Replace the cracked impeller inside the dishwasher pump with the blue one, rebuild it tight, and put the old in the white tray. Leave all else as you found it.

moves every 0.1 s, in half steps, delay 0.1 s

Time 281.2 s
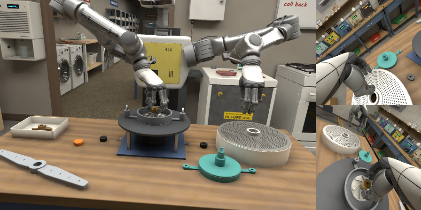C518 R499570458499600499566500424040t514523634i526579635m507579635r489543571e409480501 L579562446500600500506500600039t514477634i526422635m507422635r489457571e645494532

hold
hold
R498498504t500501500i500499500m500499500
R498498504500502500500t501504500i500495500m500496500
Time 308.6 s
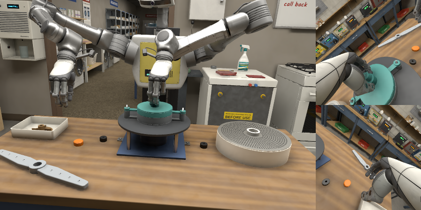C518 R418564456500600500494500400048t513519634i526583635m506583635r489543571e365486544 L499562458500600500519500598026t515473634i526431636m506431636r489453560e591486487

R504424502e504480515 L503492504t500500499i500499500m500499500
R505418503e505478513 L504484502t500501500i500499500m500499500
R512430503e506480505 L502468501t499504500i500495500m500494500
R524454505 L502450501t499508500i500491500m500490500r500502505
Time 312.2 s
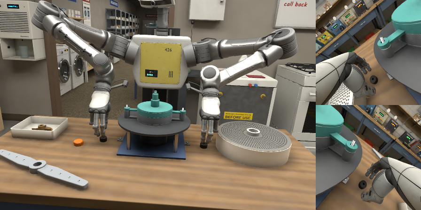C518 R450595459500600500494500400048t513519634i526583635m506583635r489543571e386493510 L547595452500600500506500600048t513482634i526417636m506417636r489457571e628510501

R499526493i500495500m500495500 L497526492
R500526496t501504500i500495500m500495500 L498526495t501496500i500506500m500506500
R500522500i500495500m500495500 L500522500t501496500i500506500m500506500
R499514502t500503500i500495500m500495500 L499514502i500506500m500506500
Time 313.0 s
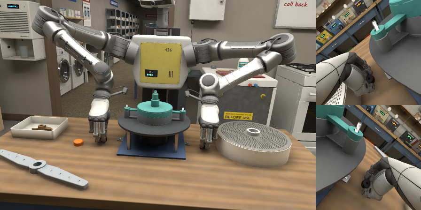C518 R450602457500600500494500400026t515527635i526570636m507570636r489543571e387497507 L547601451500600500506500600023t515472634i526432636m506432636r489457571e627515499

Rt501506500i500494500m500494500 Lt501496500i500506499m500506499
Rt500501500i500499500m500494500 Lt500501500i499506500m500500499
Rm500497499 Lt501493499i499502500m500503499
Rt501513497i498493498m499496498r500500499 Lt502481495i498506498m500507497r500500497
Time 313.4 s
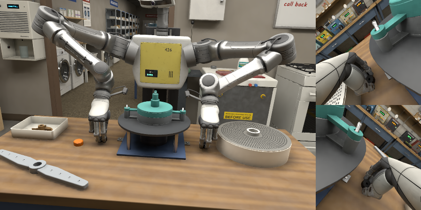C518 R450602457500600500494500400021t515529635i526567636m507565636r489543571e387497507 L547601451500600500506500600021t515473635i526436636m506434635r489457571e627515499

Rt503525493i498488497m499492496r500500497 Lt502477493i498507496m500509496
Rt503524493 L501498503t502479494i498509496m500509496r500500497
R501490503t502523493i498488496m500491496r500500497 L501490503t502480494i498511496m500511496r500500497
R502478501t502522493m500490496r500500497 L501478503t502480494r500500497
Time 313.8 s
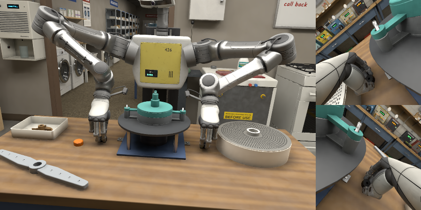C518 R450601457500600500494500400018t515532634i526566636m506565636r489544568e387497507 L547601451500600500506500600018t515469634i526435635m507434635r489457568e627514499

R502454501t502522493i497487495r500500497 L499454502t502480494r500500497e499466506
R499434502t502522493r500500497e498456521 L499436502t502480494r500499497e499452511
R498418504t502522493i498488496r500501497 L499420502t502480494m499512495r500499497e499442515
R503412504500498500500t502522493r500501497 L498412504t502480494r500499497
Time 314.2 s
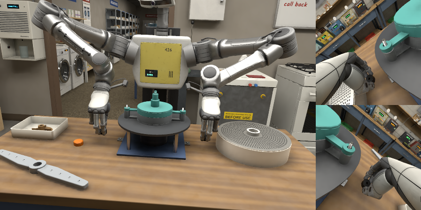C518 R450589457500600500494500400018t515531635i526566636m507565636r489544564e386489512 L547589451500600500506500600018t515469634i526436635m507435636r489456564e628506502

R513408504500490500500t502523492i498487495m499490495r500501497 L488406506500490500500t502480494
R525408503500478500500t502526491i497486495m499489495r500501498 L476408508500478500500t502480494m499511495r500499498
R546410507500462500500t502526491r500501498 L454410513501462498500t502478493i498511496e437436469
R563416508500448500500t503529490i497485495m500488494r500501499 L438416517501448498500t502475492i498513496m499513494r500499499e407432453
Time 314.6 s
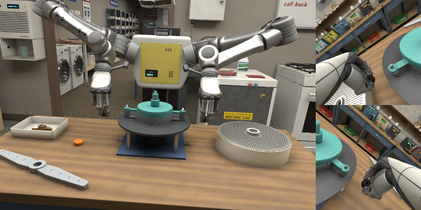C518 R455571458499600500509500400017t515532634i526566636m506565635r489545561e384480520 L542571452499600500491500600018t515469634i526436635m506435636r489455561e623494502

R573428509500440500500t503530489i497484494m500487494r500501499 L426426520499440497500t502473490i498514495m499514493r500499499e382430445
R575442510501438498500t503530489 L428444521499438497500t502472490m500515493e374440448
R563474508501448498500t503530489 L440472518499448497500t502472490
R546502507499462497500t503530489 L455498514501464498500t502472490
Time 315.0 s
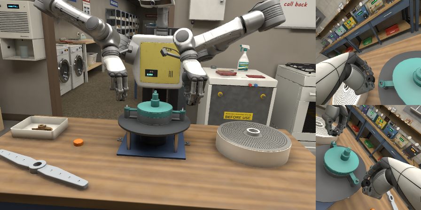C518 R468559459499600500544500410017t515532634i526566636m507565635r489546560e385477520 L530560455499600500456500590017t515469634i527436635m507435635r489454560e606483495

R527518504501480498500t503530489 L476512508501480498500t502471490
R513514504501492498500t503530489 L491512505t503471490m498515493
R505508504t503530489 L500506504500498500500t503471490
Rt503530489 L501502503t503471490
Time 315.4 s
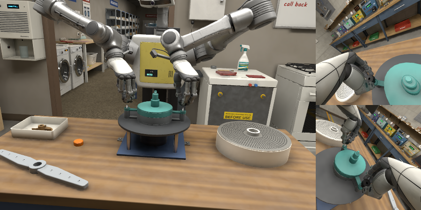C518 R473562460499600500555500417017t515532634i526566636m507565635r489546560e386480517 L525562457500600500445500584017t515469634i527436635m507435636r489454560e595482490

Rt503530489 Lt503472490
Rt503530489 Lt503472490i496514495
Rt503530489 Lt503472490
Rt503530489 Lt503472490
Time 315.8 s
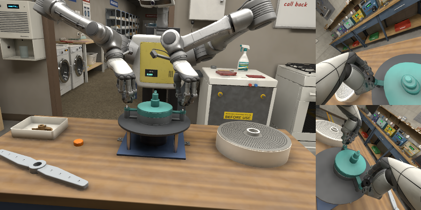C518 R472562460500600500555500417017t515532634i526566636m507565635r489546560e386480517 L525562456500600500445500584017t515469634i526436636m507435636r489454560e595482490

R504498502t503530489 L503498504t503472489
Rt503530489 Lt503472490
Rt503530489 Lt503472490
Rt503530489 Lt503472490
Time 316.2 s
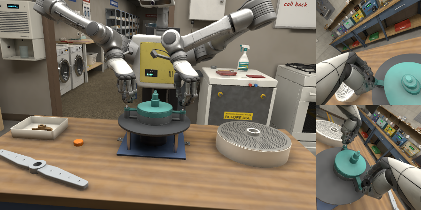C518 R473562460500600500555500417017t515532634i526566636m507565635r489546560e386480517 L525562457500600500445500584017t515469634i526436636m507435636r489454560e595482490

Rt503530489 Lt502472490
Rt503530489 Lt502472490
R501500503t503530489 L502500501t502472490
R501502503t503530489 L501502498t502472490
R499506502t503530489 L501506498t502472490
R499508502t503530489 L502510501t502472490
R501510503t503530489 L501512503t502472490
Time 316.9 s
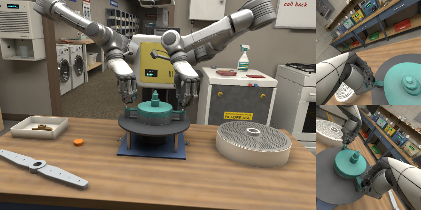C518 R473563460500600500555500417017t515532634i526566636m507565635r489546560e386481516 L525563456500600500445500584017t515469634i526436636m507435636r489454560e595483489

R501512503t503530489 L501512503t502472490
R501512503t503530489 L501510503t502472490
R501508503t503530489 L501506503t502472490
R501504503t503530489 L501504503t502472490
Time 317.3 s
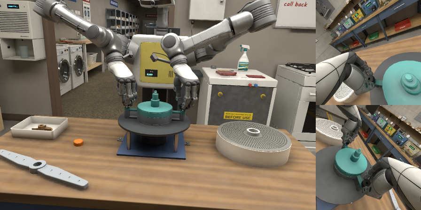C518 R473566460500600500555500417017t515532634i526566636m507565635r489546560e386482515 L525566456500600500445500583017t515469634i526436636m507435636r489454560e594485488

R501504503t503530489 L501504503t502472490
Rt502530489 L501504503t502472490
Rt502529489i497483494 Lt502472490
R501500503t502529489 Lt502472490
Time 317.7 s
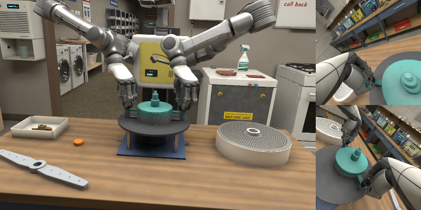C518 R473567459500600500555500417017t515532634i527566636m507565635r489546560e386482515 L525566456500600500445500584017t515469634i526436636m507435635r489454560e594485488

Rt502529489 Lt502472490
Rt502529489 Lt502472490
R503500504500502500500t502527490i496485494m499488494e508494497 L502502501500502500500t501474491i498514495m499513494
R503500504500508500500t502526491i496485495m499488495 L502502501500508500500t501475492i498513495
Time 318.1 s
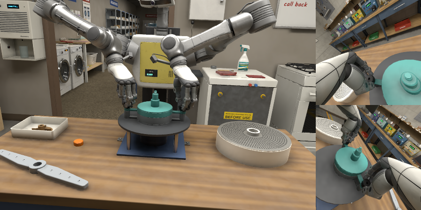C518 R472567459500600500555500416017t515532634i527566636m507565635r489546560e387482515 L525566456500600500445500584017t515469634i526436636m506435635r489454560e594485488

R503500504500520500500t502525492i496486495m499489495 L502502501500520500500t501476492i498512495m500512495
R501500503500532500500t502524492 L502502501500532500500t501477492
R503502504501556503500t502524492 L501502503501556503500t501477493i497511496m500511496e553512519
R503502504501586503500t502524492m499490495 L501502503501586503500t501477493i497510497
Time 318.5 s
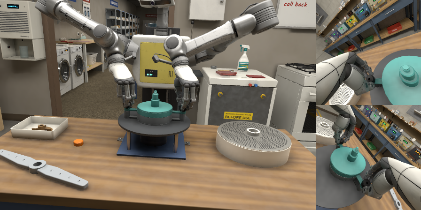C518 R472567460500600500534500406017t515532634i526566636m507565635r489546560e392477514 L525566456500600500466500594017t515470634i527437635m507435635r489454560e601486490

R503500504501606503500t502523492 L503502504501606503500t501477493
R504500502499614502500t501523493e609476449 L504502502500614500500t501478493i498511496e601532553
R504502502499616502500t501523493m500490496 L504504502500616500500t501478493
R501500503501614503500t501523492i498486495 L504504502501614503500t501478493e561506548
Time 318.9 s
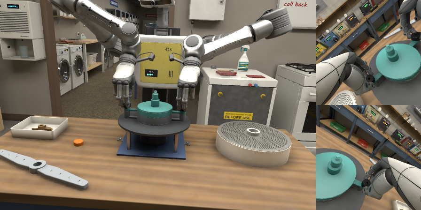C518 R472567460501600500459500409018t515531635i526566636m506565635r489546560e411472505 L525566456501600500542499591017t515469634i527436636m506435636r489454560e619491500

R502500501501604503500t501523492 L504504502503604504500t501478493e527476535
R502500501501588503500t501523492 L504502502501588503500t500478493
R502500501501576503500t501523493i497487496 L504502500499576502500t500479494
R502500501501572503500t501523493 L504502497499572502500t500479494e486494491
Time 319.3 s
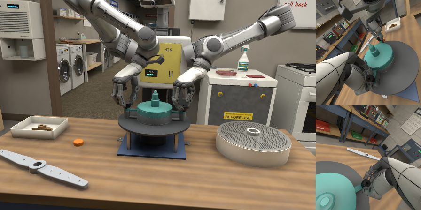C518 R472567460500600500412500453017t515531634i527565636m507565635r489546560e425474498 L525566456500600500588500547017t515469634i527436636m506435636r489454560e621485505

R503500499499576502500t501523493 L504504497500574500500t500479494e500548473
R503502499500580500500t501523492m500491496e536524477 L503504499502578501500t500479494e504590460
R503502499500586500500t501523492 L504502497503588499500t500479493
R501500498500598500500t501523493i497487495 L503502499503600499500t500479494
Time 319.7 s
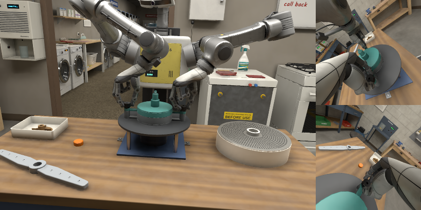C518 R473567460500600500400500507018t515532634i527566636m507565635r489546560e432478494 L525566456500600500600500494017t515468634i527435636m506434636r489454560e621497499

R501500498501610498500t501523493 L503502499502612501500t500480494m500512495
R501502498501616498500t501523493e494546479 L501502498502616501500t500480494e421552433
R499500497500616500500t501523493 L501502498501616498500t500481494
R499500497500616500500t501522493i497486495 L501502498501616498500t500481494i497514495e399526442
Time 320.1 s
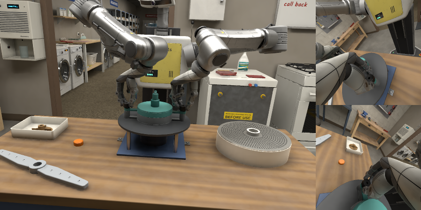C518 R473567460500600500428500569018t515532634i526566636m507565635r489546560e432485491 L525566456499600500573500431017t516468634i527435636m507434636r489454560e612506490

R499500497501608498500t501522493 L501502498501608498500t500481494m499513494e405514454
R497500496501588498500t501522493 L501502498501588498500t500481494e420498468
R496500498501562498500t501522493 L501502498499564497500t500481494i496513495
R498500499500540500500t501522493 L501502498499540497500t500481494
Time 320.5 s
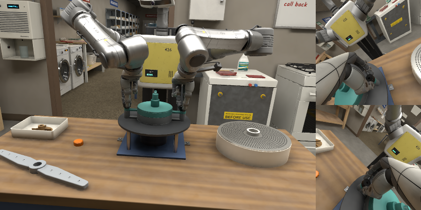C518 R473567460500600500492500600018t515532634i526566636m507566635r489546560e423491490 L525566457499600500508500400017t516468634i527435636m507434636r489454560e593508480

R498500499500524500500t501522493 L502500496501524498500t500481494
Rt501522493 Lt500481494
Rt501522493 Lt500481494
Rt501522493 L501502498498500499500t500481494
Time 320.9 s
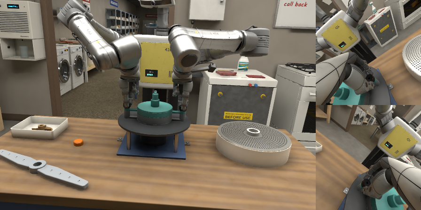C518 R473567460500600501502499600018t515532634i526566636m507566635r489546560e421491491 L525566457500600501497501400017t516468634i526434636m506434636r489454560e590509479

Rt501522493 Lt500481494
Rt501522493 Lt500481494
Rt500513496i498491497m499494497 Lt500488497i498508497m500508497
Rt500502500i500498500m500499500 Lt500498500i500501500m500501500
R496500498498498499500t500499500i500501500m500501500 L499502497500498500500t500501500i500499500m500499500
R498500499498496499500 L501502498500494500500
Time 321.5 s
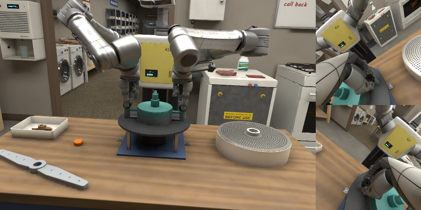C518 R473567460500600500502500600020t515531635i527568636m507567636r489546560e420491491 L525566456500600501498501400020t515469634i527433636m506432636r489454560e590509479

R497500501500490500500t500499500i500501500m500500499 L500502500500488500500t500501500
R497500501500478500500m500500499 L500500500498478499500t500501500i500500499m500500499
R497500501498456499500t499496500i500503500m500504500 L500500500498458499500t499504500i500497500m500497500
R499500502498424499500t499494500i499508499m500509500r500498504e548488492 L500500500497424501500t499507500i499490499m500492499r500502504e554492522
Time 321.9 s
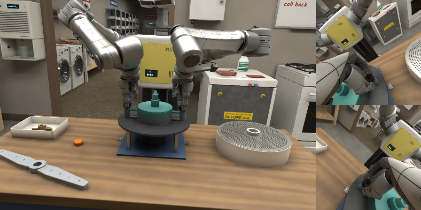C518 R473567460501600500486500599024t515529635i527570636m507569635r489546560e423491490 L525567456501600500514500401024t515470634i527431636m506429636r489454560e594509480

R501500503500398500500t499493500i499510499m500512500r500499506 L501498503499396502500t499508500i499488499m500490499r500501506
R505496504499384502500t499496499i499506499m500509499r500499507 L503496504499384502500t499504500i499491499m500493499r500501506e590476548
R502496505497382501500m500502500r500499506 L503498504499382502500t500501500i500498500m500498500r500501506
R498496504497384501500m500498500r500499505e523462513 L500496504499382502500i500502501r500501505e579460561
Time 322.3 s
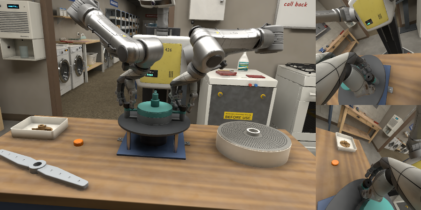C518 R473567460501600500421500561040t514523634i525578635m507580635r489544568e431485491 L526567456501600500579499439040t514477634i526420635m506421635r489456567e611504489

R498498504499388502500 L498496504499386502500r500501504
R498498504499396502500t500501500 L497496501497396501500e546442556
R497498501500404500500 L497498501496406503500
R497498501498416499500 L497498501496416503500e504422542
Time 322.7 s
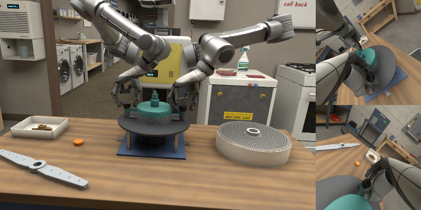C518 R473567460500600501400500491038t514524634i525578635m507578635r489544571e431478494 L526567456502600500600498509038t514476634i526422636m506422635r489457571e621492501

R498500504498426499500 L498498504499424502500
R498498504498432499500r500500501 L497496507499430502500e509492513
R497498501500426500500 L497498507499426502500e529554496
R500498500500410500500e441484529 L498500504497410501500e521574479
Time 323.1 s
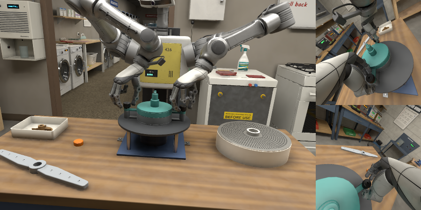C518 R473567460500600501419500441038t514524634i525578635m507578635r489544571e423474498 L526567456501600501582499558038t514476634i526422636m506422635r489457571e623488505

R499498502498396499500 L500500500497394501500
R496498505499390497500 L496496500496386500500
R496498505499386497500e391516545 L493496501496384498500e423494443
R495500502501384498500 L495496502498382499500
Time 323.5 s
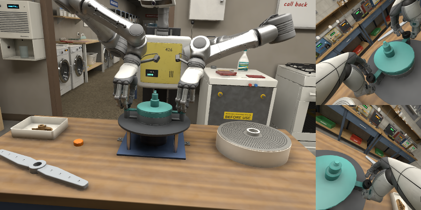C518 R473567460499600500483500401038t514524634i525578635m507578635r489544572e405473507 L526567456499600501518499598038t514476634i526422636m506422635r489457571e617494496

R497498501499390497500 L499498502499388497500
R497498501499412497500 L500498500497410496500e403476457
R499498502500436496500 L499496502498434495500e421466475
R502498501502460496500e470522512 L503496504499458497500
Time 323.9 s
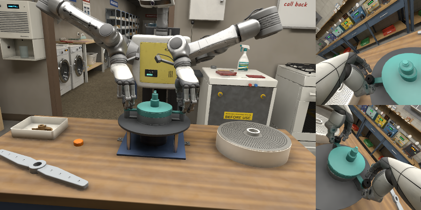C518 R472567460498600500542500409038t514524634i525578635m507578635r489544572e391478513 L525567456499600500459500591038t514476634i526422636m506422635r489457571e602491489

R502498501501476498500 L503496504501474498500
hold
R502498501501498498500
hold
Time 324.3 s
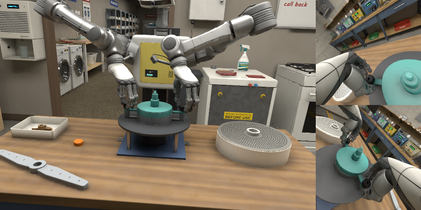C518 R473567460499600500556500417038t514524634i525578635m507578635r489544572e387481515 L525567456499600500445500583038t514476634i526422636m506422635r489457571e595487488

hold
R501498503t500501500i500499500m500498500 Lt500498500i500504500m500502500
Rt501504500i500496500m500495500 L501498503t501495500i500506500m500505500
R503498504500502500500m500495500 L500498504500502500500i500506500
